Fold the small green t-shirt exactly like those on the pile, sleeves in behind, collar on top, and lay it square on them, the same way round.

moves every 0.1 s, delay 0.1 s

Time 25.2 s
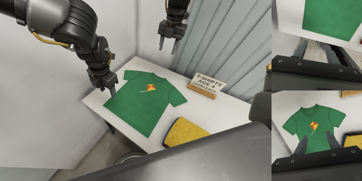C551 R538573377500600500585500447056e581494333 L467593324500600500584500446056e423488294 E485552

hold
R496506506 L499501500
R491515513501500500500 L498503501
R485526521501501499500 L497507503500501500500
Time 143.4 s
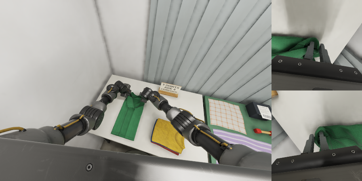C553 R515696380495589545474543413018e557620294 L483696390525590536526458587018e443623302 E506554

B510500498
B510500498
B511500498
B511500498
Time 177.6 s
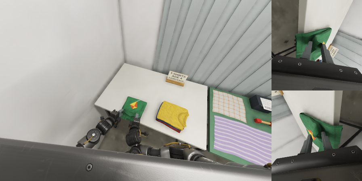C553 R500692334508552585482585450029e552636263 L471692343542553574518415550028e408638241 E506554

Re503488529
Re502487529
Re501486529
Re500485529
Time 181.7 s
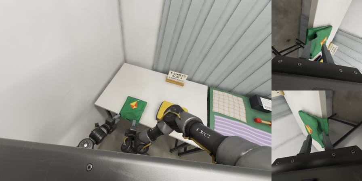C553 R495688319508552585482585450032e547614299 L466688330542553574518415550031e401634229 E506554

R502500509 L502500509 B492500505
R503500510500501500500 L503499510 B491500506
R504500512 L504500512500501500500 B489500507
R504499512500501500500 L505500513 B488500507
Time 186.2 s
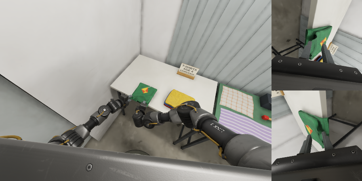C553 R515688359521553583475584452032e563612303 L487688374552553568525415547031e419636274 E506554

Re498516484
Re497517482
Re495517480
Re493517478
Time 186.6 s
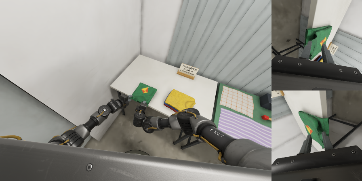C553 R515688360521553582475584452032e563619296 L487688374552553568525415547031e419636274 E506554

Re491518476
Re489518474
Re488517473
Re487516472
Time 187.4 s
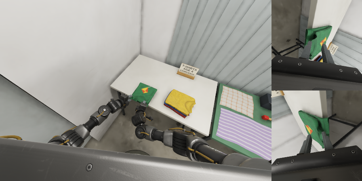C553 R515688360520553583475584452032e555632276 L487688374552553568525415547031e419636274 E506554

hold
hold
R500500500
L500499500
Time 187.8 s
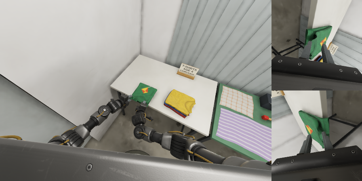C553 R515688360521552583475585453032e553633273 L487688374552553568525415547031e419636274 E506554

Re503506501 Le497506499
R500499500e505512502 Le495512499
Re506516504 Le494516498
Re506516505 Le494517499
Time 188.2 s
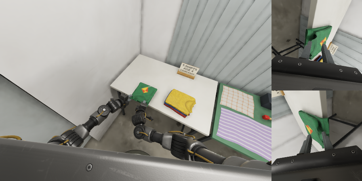C553 R515686360520552583475585453032e554633273 L487686374551553568525415547031e418636274 E506554

Re505517505 L500499500e494518499
Re505518506 Le494519500
Re504517506 Le494519500
Re502516506 Le495517501
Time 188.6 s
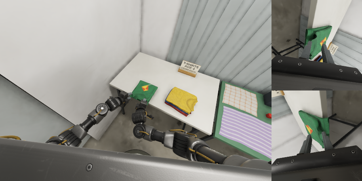C553 R515678360520552583475584453032e557632275 L487678374551553568525415547031e416636274 E506554

R500500500e501513505 L500500501e497514501
R500501500e500510504 Le498511501
Re500507503
hold
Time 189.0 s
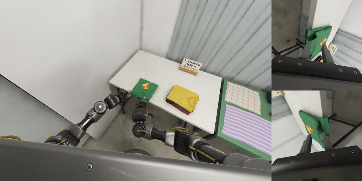C553 R515672360520552583475585453032e558631277 L487672374551553568525415547031e414635274 E506554

hold
hold
hold
R499502496502500500505 L500503497501501499505
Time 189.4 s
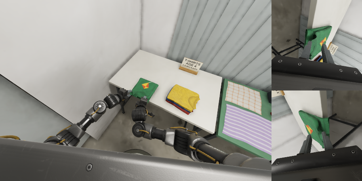C553 R515671360520552583475585453032e558631278 L487670374552553568525415547031e414635274 E506554

R499504493503499499514 L499505494502501498513
R498506490505498499500e499506487 L497507491504502497500
R499508489507497498523e498509481 L497508491505503496515
R500509490508497498500e498509480 L499510492506504495500
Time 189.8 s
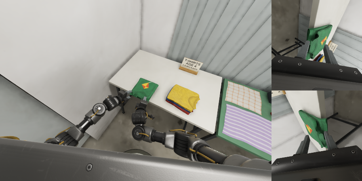C553 R514673357519548586477587457052e557632275 L487673371555548568523413543051e413635272 E506554

R501509493508497498508e500507484 L501509495506504494507
R503509497507497499500 L502509498505504495500
R504509498506497498508 L503510501505505496507
R505508500506497498500 L504510503505505496500
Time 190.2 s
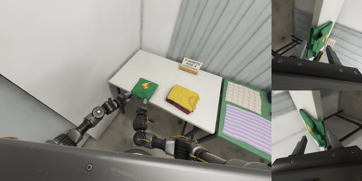C553 R515676355517538591481592466069e558635269 L487676370562539568519408535066e412636269 E506554

R504508500507497498507 L504509503505505495507
R504507501506497499500 L505507504504505495500
R503506503506497499500 L506506505504504496500
R504505508504498498500 L507504507504503497500
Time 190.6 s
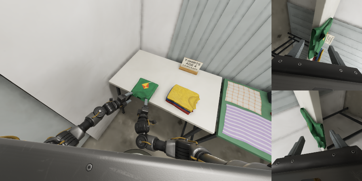C553 R517679355514529595484595473078e559636267 L489680371569530566515405527074e414635273 E506554

R504504512503499498504 L509503509503501498504
R504502516502500499500 L510502511502500499500
R504502517502500499500 L511501512
R504500517 L511501512501500500500
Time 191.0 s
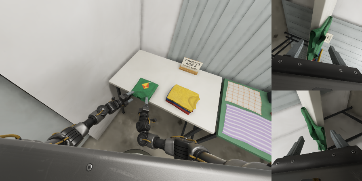C553 R518681360513524596486596477082e557635268 L492681375570525566513404523078e418635278 E506554

R503500515 L512500511
R502500512 L510500508
R501500509 L508499506
hold
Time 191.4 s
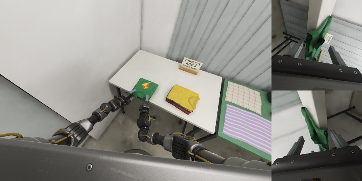C553 R519681366513524596487597478082e555634271 L497681379571525566513403522078e423633282 E506554

L501500501
R500500500
hold
hold
R500498500 L500498500
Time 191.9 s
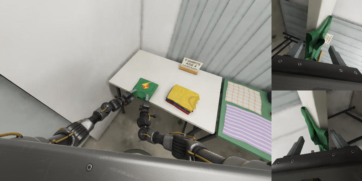C553 R519681367513524596487597478082e555633272 L497681380571525566513403522078e424633283 E506554

R500496499500500500497 L499497500500500500496
R500495499 L499496499
R500494499 L499495499500500500495
R500493499 L500494499
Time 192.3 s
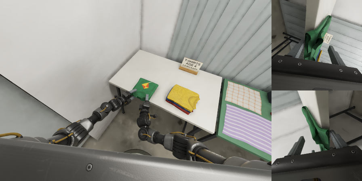C553 R519679366513524596487597478079e556633272 L497680380571525566513403522071e423633283 E506554

R500493499500500500495 L500493499500500500496
R500493500 L500493499
R500492500500500500497 L500493499500500500496
R500492500 L500492500
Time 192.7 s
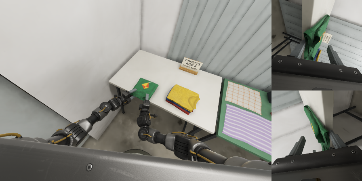C553 R519677366513524596487597478071e558633272 L497677379570525566513403522063e422634282 E506554

R500492500 L500492500500500500496
R500493500 L500492500
R500493500500500500495 L500494500500500500495
R501495502 L501497501
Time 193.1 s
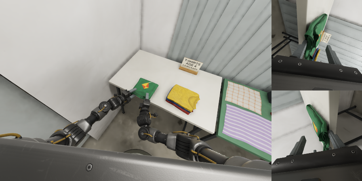C553 R519673366513524596487597478066e560633273 L497674379571525566513403522054e420634281 E506554

R501496504500500500496 L502499502500500500495
R501497505 L502501503
R501497505 L501503502500500500495
L500505500
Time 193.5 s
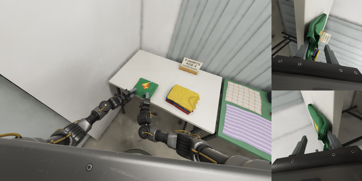C553 R519672368513524596487597477062e560633274 L498674380570525566513403522044e421633282 E506554

R500498502 L500507499500500500495
L500508499
L500507498500500500495
L500505498
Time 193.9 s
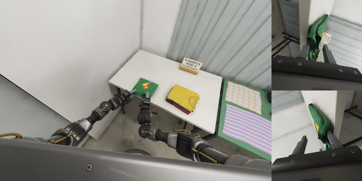C553 R520671369513524596487597478062e561633275 L498677380571525566513403522035e422633282 E506554

L500504498500500500495
L500502499
L500501500500500500495
hold
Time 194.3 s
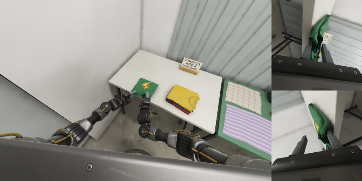C553 R520671369513524596487597478062e561633275 L497678380570525566513403522025e422634282 E506554

L500500500500500500495
hold
L500500500500500500495
hold
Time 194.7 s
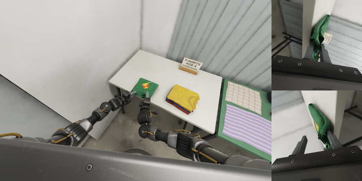C553 R520671369513524596487597478062e561633275 L497678380570525566513403522015e422634282 E506554

L500499500500500500495
hold
L500500500500500500497
hold
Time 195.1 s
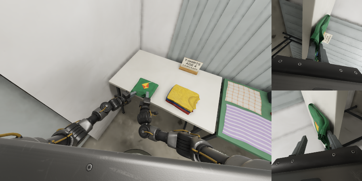C553 R520671369513524596487597478062e561633275 L497678380570525566513403522007e422634282 E506554

L500500500500500500497
hold
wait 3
Re502497506
Re504495510
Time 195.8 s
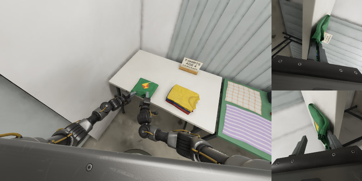C553 R520671369513524596487597478062e561633275 L497678380570525566513403522006e422633282 E506554

Re504494511
hold
L499500499
R500501499501500500500 L498500497501500499500
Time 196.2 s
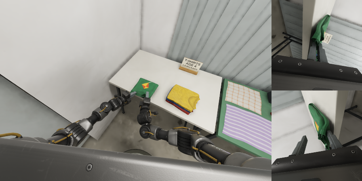C553 R520671369513524596487597478062e562631278 L497679380570525566513403522006e422633282 E506554

R499501498502500499500 L497500496
R498501498 L497501496501500499500
R498501498501500499500 L497500497502500499500
R498501499502500499500 L496501496502500499500
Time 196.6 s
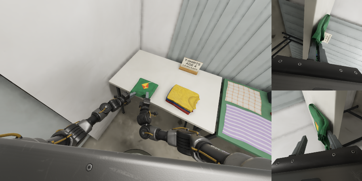C553 R519672368513522597488597479062e561631278 L496679378571524567512403521006e422634281 E506554

R498502498502500499500 L496501496502500499500
R497502498502500499500 L496502496502500499500
R497502498502500499500 L497502497502500499500
R497503498502500499500 L497503497502500499500
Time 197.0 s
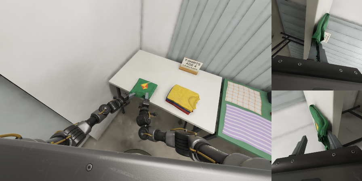C553 R518673367513520597489598482062e558631277 L495679377571521567511402518006e421634280 E506554

R497503498502500499500 L497503497502500498500
R498503499502500498500 L497503496502500498500
R498504500502500498500 L497502496502500499500
R498504500502500499500 L497502496502500499500
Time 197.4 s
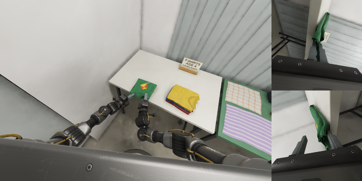C553 R517674367514516598491598485062e554632275 L494680376572517568509402516006e421635279 E506554

R498504500502500499500 L496502496502500499500
R498504500 L497501497502500499500
R498503500501500499500 L497501497
R499502500 L498501498
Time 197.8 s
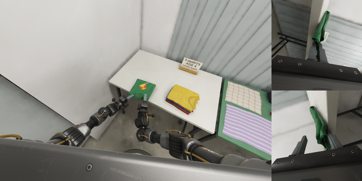C553 R516675367514514598492599487062e550632274 L492681374572514568508401513006e420635278 E506554

hold
hold
hold
Re501499504
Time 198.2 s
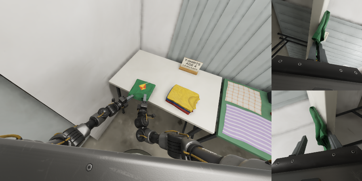C553 R516676367514513598493599488062e549631274 L492681374572514568507401512006e420635277 E506554

hold
Re502497507
R500501500500500500495
R500502500
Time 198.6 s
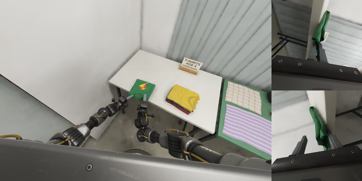C553 R516676367514513598493599488062e549631276 L492681374572514568507401512006e420635277 E506554

R499505499
R500504499500500500495e497498503
Re501497507
R501500501500500500495
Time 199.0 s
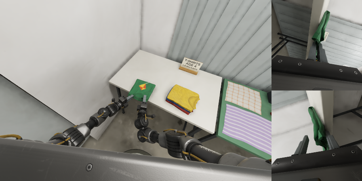C553 R516677367514513598493599488052e548630276 L492681374572514568507401512006e420635277 E506554

R500503500e500499504
R500505499500500500495e497499502
R499505499e496498502
R499503499500500500495e499498503
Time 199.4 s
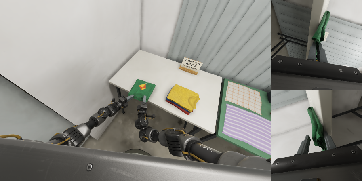C553 R516679367514513598493599488042e548629278 L492681374572514568507401512006e420635277 E506554

Re502497506
R500502500500500500495
R500504500
R499505499500500500495
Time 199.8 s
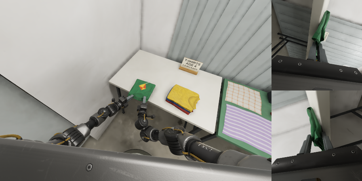C553 R516680367514512598493599488032e547629279 L492681374572514568507401513006e420635277 E506554

Re501498503
R500501500500500500495
Re505497507
R501503500499500500495
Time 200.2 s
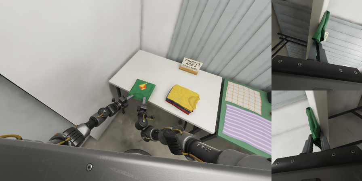C553 R516681366514512598493599489022e547628279 L492681374572514568507401512006e420635277 E506554

R500504499
R499504499500500501495
R499503499
R500502500500500500496
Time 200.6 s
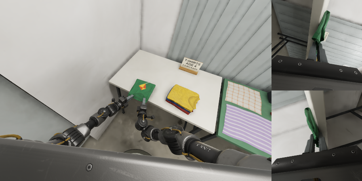C553 R516682366514513598493599488012e546628280 L492681374572514568507401512006e420635277 E506554

R500501500
R500500500500500500497
hold
hold
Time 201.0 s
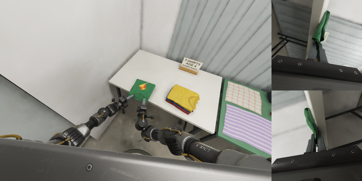C553 R516682366514513598493599488007e546628279 L492681374572514568507401512006e420635277 E506554

hold
L501498500501500499508
L501496500502500499527
L500494500503500498500
L500493501503500498528
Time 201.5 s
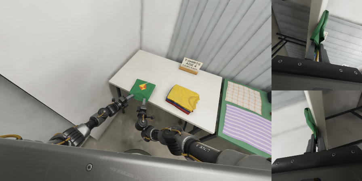C553 R516682366514513598493599488007e546628279 L492680374572512569506401511021e420635277 E506554

L501495502504500498500
L502497503504500498500
L503499504503500498500
L504500506502500498500
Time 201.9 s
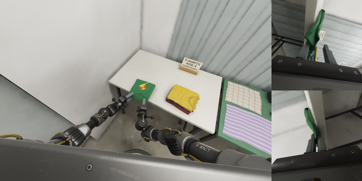C553 R516682366514513598493599488007e546628279 L492679375572506569503400506041e421635278 E506554

L504500507502500499500
L504500506
R500499499 L503500506
R500499498 L503500506
